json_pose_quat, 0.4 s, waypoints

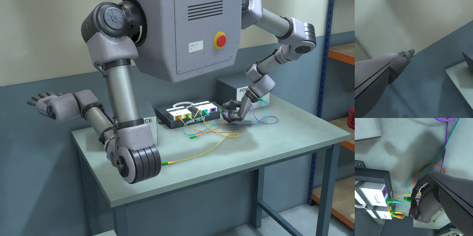R 293 -456 62, 67 73 -13, -24 5 -97, 0, tips 15 35 108, 21 54 110, 5 45 62, -12 42 56, -28 40 51. L 385 249 226, 51 -15 -85, -85 5 -52, 29, tips 56 -104 74, 30 -143 97, 5 -153 102, -20 -145 97, -44 -122 85. Base. Camera -885 769 789, 71 -58 -40, -65 -76 -3
{"right": {"position": [0.293, -0.456, 0.062], "rotation": [0.638, -0.666, 0.344, -0.173], "gripper": 0.000, "thumb": [0.015, 0.035, 0.108], "index": [0.021, 0.054, 0.110], "middle": [0.005, 0.045, 0.062], "ring": [-0.012, 0.042, 0.056], "little": [-0.028, 0.040, 0.051]}, "left": {"position": [0.385, 0.249, 0.226], "rotation": [0.146, -0.648, 0.709, -0.237], "gripper": 0.029, "thumb": [0.056, -0.104, 0.074], "index": [0.030, -0.143, 0.097], "middle": [0.005, -0.153, 0.102], "ring": [-0.020, -0.145, 0.097], "little": [-0.044, -0.122, 0.085]}, "base": [0.000, 0.000, 0.000]}

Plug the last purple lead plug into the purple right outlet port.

{"right": {"position": [0.310, -0.457, 0.054], "rotation": [0.636, -0.658, 0.363, -0.175], "thumb": [0.017, 0.041, 0.106], "index": [0.021, 0.047, 0.107], "little": [-0.028, 0.040, 0.050]}, "left": {"rotation": [0.146, -0.647, 0.710, -0.236], "thumb": [0.055, -0.105, 0.074], "ring": [-0.020, -0.144, 0.098]}}
